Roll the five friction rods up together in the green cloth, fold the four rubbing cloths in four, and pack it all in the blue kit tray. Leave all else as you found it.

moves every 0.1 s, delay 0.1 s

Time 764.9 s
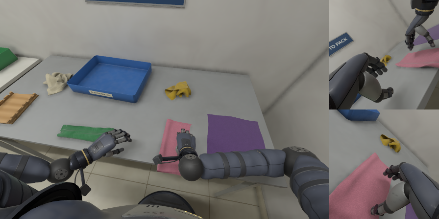C552 R519646307499597522501478597084t515498625i521596626m504598625r487598622l473599605e601600276 L460638303548577542443563448041t515481624i521425625m504425625r487424622l472422609e368559268 E510552

R519491472512487501500t500501500i500501500m500499500r500497500l500497501e535488476 L518514480507504492500e514529528
R519492472512487502500t500507500i500498500m500497499r500495500l500497501e534487473 L517515481507504493500t500501500i500499500r500499500l500499500e514532520
R518493472511488502500t500502500m500496500e532486471 L516515483506504493500e514532515
R516495474511488501500t500502499i500497499m500495500r500495500l499499501e529486471 L515515485506504493500t500501500i500499500m500499500r500499500l500499500e514531510
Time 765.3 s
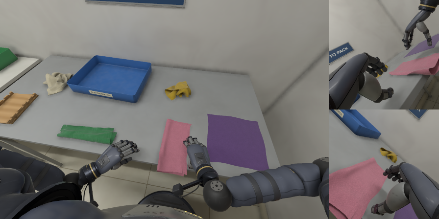C552 R527642296491592539483460590078t515502625i521595626m504595625r487593622l473591608e616595265 L468644296559567546448574458043t515482624i521424625m504424625r487424622l472422609e374572278 E510552

R511497477512487501500t500502499i500498499m500495500e524488471 L514515486506504492500t500501500e514531507
R506499480512488502500i500497500m500495500r500496500l499499500e520493469 L514514487506504493500t500501500i500499500r500499500l500499500e513529503
R503502482513489504500t499504500i500495500m500496500e516498466 L513513489505504494500t500501500e512526499
R501505484514490507500t500506500m500499500r500496500l500497501e511502467 L512513490504503495500t500501500i500499500m500499500r500499500l500499500e511524498
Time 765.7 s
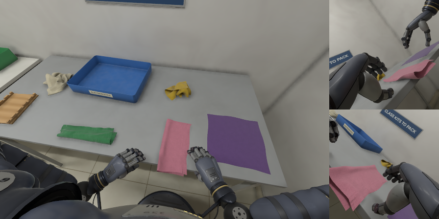C552 R530642287480583552470444577070t515504624i521591625m504589625r487589622l472590609e625592251 L475649290568556548454583468045t515483624i521423625m504423625r487423622l472421609e380585279 E510552

R500509485514491508500t500502500i500499500m500499500r500499500e507504472 L512513490503502495500t500501500
R500513487513492508500i500499500m500499500r500496500l500497500e501507479 L512513490502502495500t500501500i500499500m500499500r500499500l500499500
R500517487513492508500t500505500i500496500m500498500r500497500 L511512492503502496500
R499519488514491508500t500505500i500495500m500495500r500496500l500497500 L510512492503502496500t500501500i500499500m500499500r500499500
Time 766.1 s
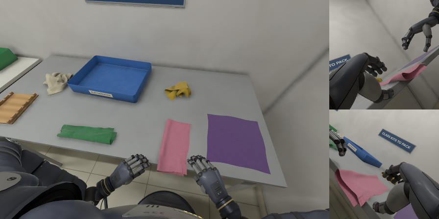C552 R530646282463568564469426560064t515508624i521587625m504588625r487585622l472586609e626594242 L480655286573548548459587474047t515484624i521422625m504422625r487422622l472420609e386595280 E510552

R499522489514491508500i500495500m500495500 L510512493503502495500
R499525489513491508500t500503500i500495500m500495500r500496500l500497500 L509513493503502495500t500501500i500499500m500499500r500499500l500499500
R500527489513491508500i500499500m500499500 L508512494503502496500t500501500
R500526491513492507500t500507500i500497500m500499500l500498500 L507511496502502496500
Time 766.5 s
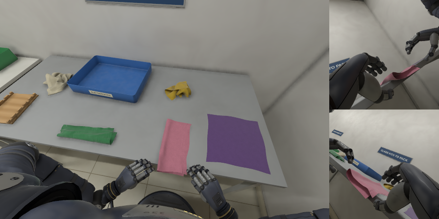C552 R529656277447548570472412539054t515513624i521582625m504582625r487581622l472583609e620602244 L484660283578541548465591479049t515485624i521421625m504421625r487421622l472419609e392603280 E510552

R500521494510494505500t499500500i500499500 L505508498502502497500
R500514497505497503500t500505500i500496500m500497500 L503505499
R500506499502499501500t500498500i500499500
L500501499500500500500
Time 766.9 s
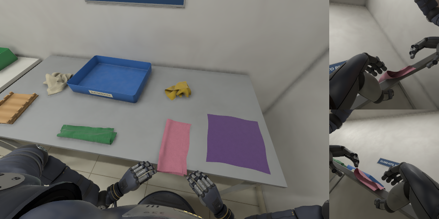C552 R529662275440538571475407529048t515517624i521579625m504580625r487580622l472582609e615607245 L486662282580538547467593481049t515485624i521421625m504421625r487421622l472419609e395606280 E510552

R500500500500500500500 L500500499
R500500500
R498499502i500499500m500499500r500499500 L502499502
R493498507 L506497504
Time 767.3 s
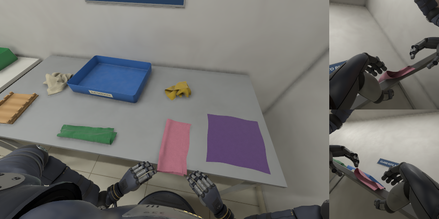C552 R529662275440538571475407529050t515514624i521579625m504579625r487580622l472582609e615608245 L486662283580538547467593481049t515485624i521421625m504421625r487421622l472419609e395606280 E510552

R490497512500500501500t500502500r500499500l500499500 L511494506500500499500
R488497514t500501500 L514493508
R489498514t500501500i500499500r500498500l500498500 L514494508i500501500m500501500
R490498511t500506500i500496500m500498500 L511496506
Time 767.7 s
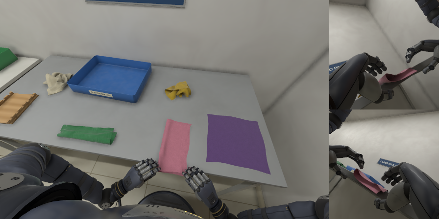C552 R524661281440537571476407529048t515515624i521578625m504579625r487579622l472581609e613609248 L492659286580537547468593481049t515485624i521421625m504421625r487421622l472419609e397606282 E510552

R492498509t500501500i500499500m500499500r500498500l500498500 L509497505t500498500r500501500l501501500
R493499508t500506500i500497500m500498500 L509498505t501493500i500503500m500501500
R494499508t500499500i500499500m500499500r500498500l500498500 L509499505t500499500i500501500r500502500l500502500
R494499508t500505500i500497500m500498500 L508499505t500501500i500501500m500502500
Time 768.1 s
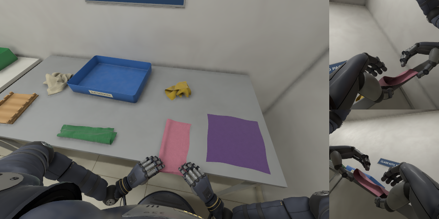C552 R521661285440537571476407529041t515520624i521575625m504577625r488577622l472579609e611609250 L496658288580537547468593481043t515481624i521424625m504422625r487422622l473420609e399607283 E510552

R494499506t500501500m500496500r500497500l500497500 L507499504t500501500m500501500r500504500l500504500
R496499503t500504500i500497500m500499500 L504499502t500494500i500503500m500501500
R499498500t500499500i500499500m500499500r500497500l500498500 L501499500t500495500i500505500m500505500r500505500l500504500
R500498499t500502500i500499500m500499500r500494500l500494500 L500499499t500496500i500505500l500503500
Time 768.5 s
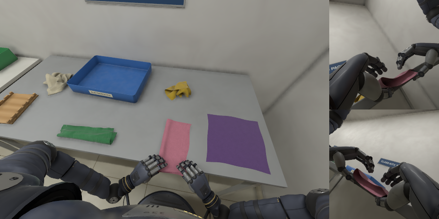C552 R519660286440537571476407529036t515522624i521572625m504575625r488574622l472576609e611610251 L498658289580537547468593481038t515479624i521426625m504425625r487426622l472424609e400607284 E510552

R500498498t500507499i500496500m500497500r500494500 L500499498t500496500i500505500m500505500r500505500l500505500
R500498499t500504500m500495500r500497500l500497500 Lt500499500i500501500m500501500r500505500l500506500
R500498499t500503500i500495500m500495500r500498500l500498500 L499500499t500495499i500503500m500502500r500505500l500505500
R501498499m500495500 L499500499t500496500i500504500m500505500r500502500l500502500
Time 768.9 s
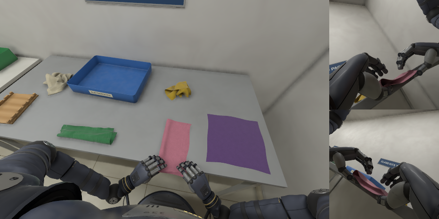C552 R519659286440537571476407529027t515526624i521568625m504570625r488568622l472570609e611609250 L497658288580537547468593481031t515476624i521430625m504429625r487432622l472431609e399607284 E510552

Rt500504499i500497499m500499499r500495500l500495500 L499500499t500497500i500502500m500501500r500503500l500503500
R500499499t500499500i500499500m500499500r500498500l501498500 L499500499t500501500i500501500m500501500r500501500l500501500
R500499499t500503500i500496500m500495500r500496500l501496500 L499500499t500496500i500505500m500505500r500504500l500503500
R500499498m500496501r500498500e500498503 L499500499m500505500
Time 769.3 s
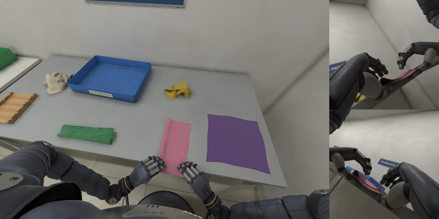C552 R519659285440537571476407529023t515528624i521565625m504566625r488565622l473567609e611609250 L497658288580537547468593481024t515473624i521434625m504433625r487435622l472433609e399607283 E510552

Rt500503500i500496500m500495500r500497500l500497500 L499500499i500505500m500505500r500503500l500503500
R500500499t499500500i501500500m500499500r500496500l500496500 L499501499m500501500r500505500l500506500
R501501499t500505499i500497499m500498499r500495500l500495500 L499502499t500494498i500504499m500502499r500505500l500506500
Rt500503500i500498500m500498500r500499500l500499500 Lt500498500i500501500m500503500r500501500l500501500
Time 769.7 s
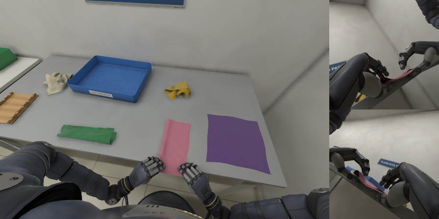C552 R519659285440537571476407529016t515531624i521561625m504562625r488560622l473561609e611609251 L497658288580537547468593481014t515468624i521440625m504437625r487441622l472439609e399607283 E510552

R501500499t500503500i500498500m500499500r500497500l500497500 L500501499t500496499i500503499m500502499r500503500l501503500
R501500499t500498501i500501501r500498500l500499500 Lt501491497i500505498m500503499
Rt500503500i500496500m500495500r500494500l500494500 Lt501485495i499509497m500504498r500504500l500503500
Rt500504500r500494500l500494500 Lm500503499
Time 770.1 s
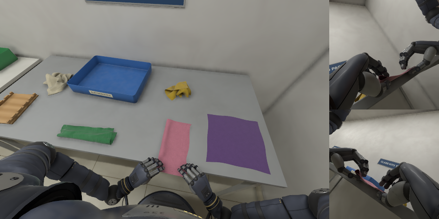C552 R519659284440537571476407529012t515533624i521560626m504560625r488556622l472558609e611609251 L497659288580537547468593481001t516459621i521445623m504441624r487443622l473442609e399607283 E510552

Ri500494500m500495500r500494500l500494500 Lt501493498
Rt500504500i500495500m500495500r500494499l500494500 Lt501493498m500502500l500501500
Rt500504500i500495500m500495500r500495499l500495500 Ll500502500
Ri500494500m500495500 Lt501492497i500507498r501503499
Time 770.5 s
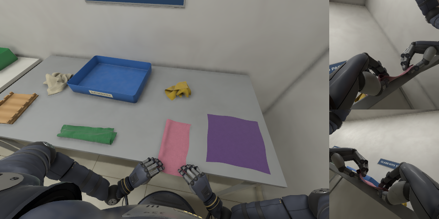C552 R519659284440537571476407529001t515538624i521553626m504553626r487548621l472550610e611609251 L497659288580537547468593481000t515458622i520444624m504442624r487443622l472443609e399607283 E510552

Rt500505500i500494499m500494500 Lm500503499
Rt500506500i500494498m500494499
Rt500505499m500497499 Lt501491497r500503499l500501500
Rt501513496i499491497m500495497 Li500507498
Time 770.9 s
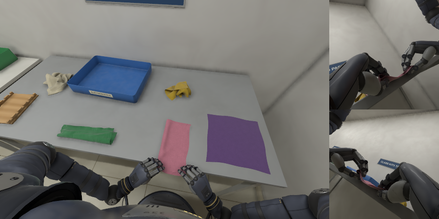C552 R519659284440537571476407529000t515536626i522551626m504552627r487547621l472549610e611609251 L497658288580537547468593481000t516458622i521444624m504443624r487444622l472444609e399607283 E510552

Rt501520493i498488496m501493496
Rt502522492i498486495m501492496 Li500508497m501503499r500504499l500501500
Lt501490496
hold
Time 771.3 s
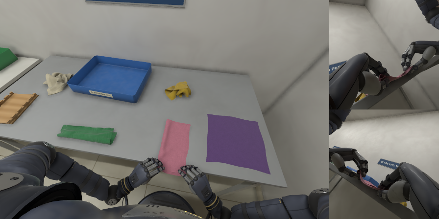C552 R519659284440537571476407528000t515537626i522551626m504552627r487547621l472549610e611609251 L497659288580537547468593481000t516458622i521445625m504443624r487447622l472446609e399607283 E510552

hold
L500500500
R500499500499500500500 L500498501499500500500
R500494503498500500500 L501494503498500501500
R501489505496500499500 L501489505497499502500
